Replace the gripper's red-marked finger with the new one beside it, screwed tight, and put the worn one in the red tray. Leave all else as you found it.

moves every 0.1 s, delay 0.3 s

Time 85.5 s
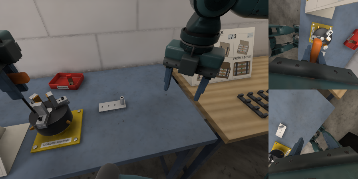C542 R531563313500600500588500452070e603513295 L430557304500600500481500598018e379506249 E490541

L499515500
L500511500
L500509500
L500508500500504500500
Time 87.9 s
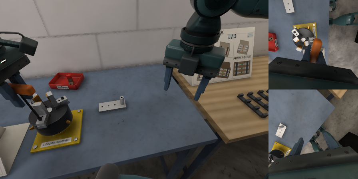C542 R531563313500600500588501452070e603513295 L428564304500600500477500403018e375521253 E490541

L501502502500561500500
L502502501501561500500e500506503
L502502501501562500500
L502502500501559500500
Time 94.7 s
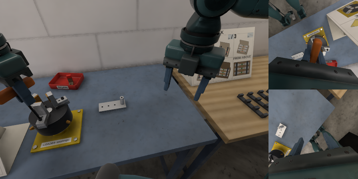C542 R531563313500600500588501452070e603513295 L430565305500600499409500541018e375526256 E490541

L498499500500442500500e500491495
L498500499500440500500
L499500499499439500500
L499500499499439500500e500493496
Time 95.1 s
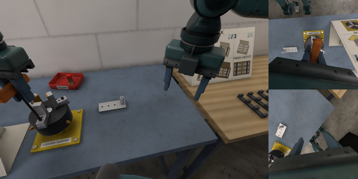C542 R531563313500600500588500452070e603513295 L429563305500600500400500506018e375524255 E490541

L499500499500440500500
L499500498500440500500
L499500498499439500500e500494496
L499500498499439500500
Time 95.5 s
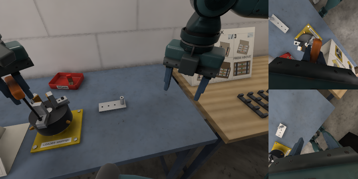C542 R531563313500600500588500452070e603513295 L429563305500600499431500427018e375521254 E490541

L500499498500439500500
L501500498500439500500e500494496
L501500498500439499500
L501500499499440499500e502491496
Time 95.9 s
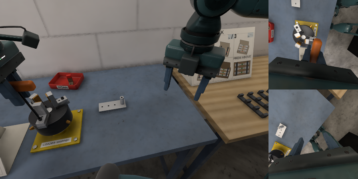C542 R531563313500600500588500452070e603513295 L428563304500600499512500401018e375519252 E490541

L501500499499440499500
L502499499499439500500
L502499500500439500500e503491498
L502500500500440500500
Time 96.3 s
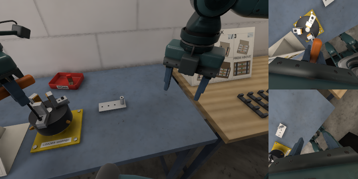C542 R531563313500600500588500452070e603513295 L429563303500600499589500455018e375516250 E490541

L502500500500439500500
L502500500499439500500e503491498
L501500501499439499500
L501500502500439500500e504489497
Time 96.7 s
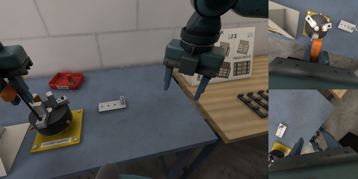C542 R531563313500600500588501452070e603513295 L429563303500600500595500530018e376513250 E490541

L501500502500440500500
L501500502500444500500
L500504501500463500500
L499508500500490500500
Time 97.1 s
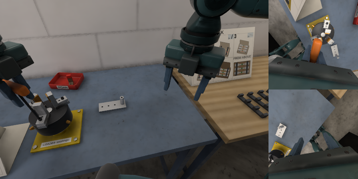C542 R531563313500600500588500452070e603513295 L430563304500600500528500596018e378509249 E490541

L500506499500522500500e498503500
L500503499500547500500e498505501
L499502498500559500500
L499502498500562500500
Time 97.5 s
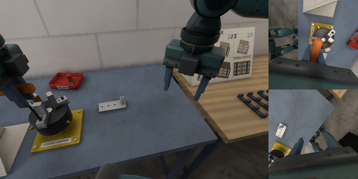C542 R531563313500600500588500452070e603513295 L430564304500600500487500599018e379508249 E490541

L498502498500562500500e496510502
L498502499500562501500
L498502499500562501500
L498502500500562500500e497508502
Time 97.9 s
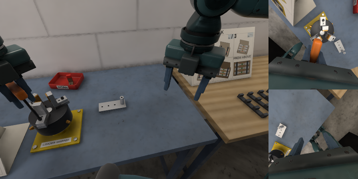C542 R531563313500600500588500452070e603513295 L430564303500600500566500575018e377511249 E490541

L498502500500562500500
L498502501500562500500
L498502501501563501500e498508502
L498502501501562500500
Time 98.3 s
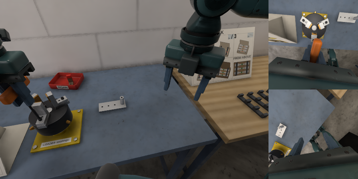C542 R531563313500600500588501452070e603514295 L429565303500600500600500497018e376515250 E490541

L499502502501562500500
L499502502500562500500e499506503
L500502503500562501500
L500502502501562501500
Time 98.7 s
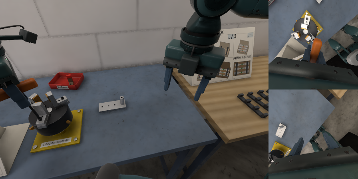C542 R531563313500600500588501452070e603513295 L428565304500600500561500421018e375518251 E490541

L500502502501563500500e500506503
L500502502500562500500
L501502502500562500500
L501502502501561500500e500505503
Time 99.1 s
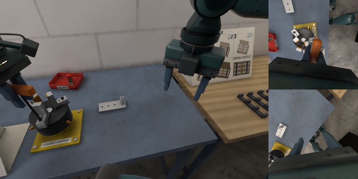C542 R531563313500600500588501452070e603513295 L428565304500600500477500403018e375520253 E490541

L501502501501562500500
L502502501501562500500
L502502500501562500500e500506503
L502502500500558500500
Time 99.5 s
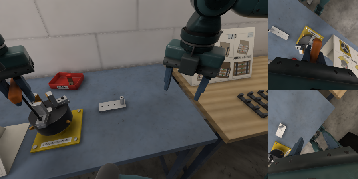C542 R531563313500600500588501452070e603513295 L429565305500600500410500456018e375522254 E490541

L501502500500538500500
L500502500500515500500
hold
hold
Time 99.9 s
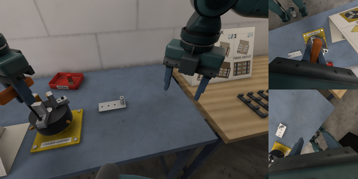C542 R531563313500600500588501452070e603513295 L430565305500600500404500529018e375524255 E490541

L500497500500499500500
L500494500500494500500
L499493501500474500500e501492498
L498496501500453500500e501491497
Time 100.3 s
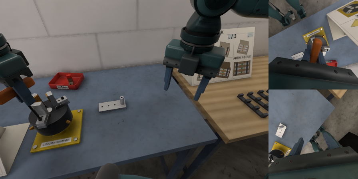C542 R531563313500600500588501452070e603513295 L430565305500600500409500541018e375525256 E490541

L498499500500442500500e500493496
L498501499499440500500
L499500499499440500500
L498500499500439500500e500494496
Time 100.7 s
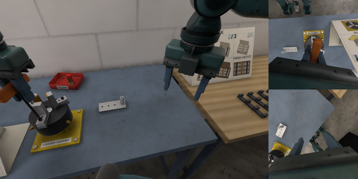C542 R531563313500600500588501452070e603513295 L429563305500600500400500495018e375523255 E490541

L498500499500440500500
L499500498500440500500
L500500498499440500500e500493496
L500499498499439500500
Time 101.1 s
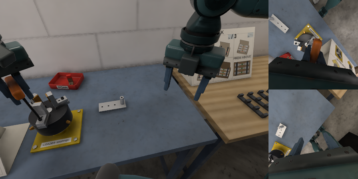C542 R531563313500600500588500452070e603513295 L429563305500600500431500427018e375521253 E490541

L500499498500439499500
L500500498500439500500e500493495
L501500498499439500500
L502500499499440500500
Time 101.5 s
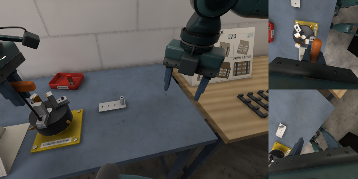C542 R531563313500600500588500452070e603513295 L428563304500600499512499401018e375518252 E490541

L502500499500439500500e502492496
L501500499500440500500
L502499499500439499500
L502500500500439499500e503490497
